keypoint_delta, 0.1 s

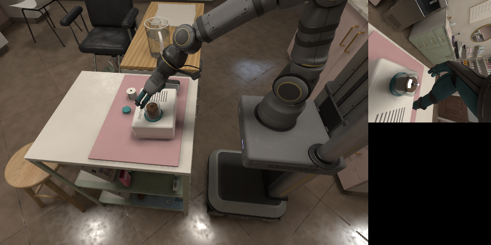R -114 434 425, -34 90 28, -64 0 -77, 74, tips 12 -4 105, 20 82 106, 6 82 106. Base. Camera 619, -1 80 60, 100 1 0

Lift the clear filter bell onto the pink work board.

R500505500498500497504500504t500500500i500500500m500501500 B500500500
